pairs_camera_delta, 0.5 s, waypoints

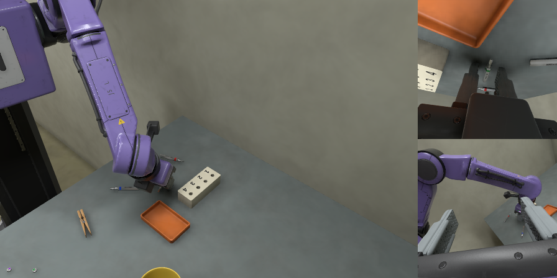R -419 -67 551, 88 -23 41, 41 81 -43, 94. L -113 102 841, 16 35 92, -93 -26 26, 28. Camera 646, 3 -76 -65

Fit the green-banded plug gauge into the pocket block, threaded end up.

R: position x=+0 y=+0 z=+0 | L: position x=+0 y=+0 z=+0 grip=-28
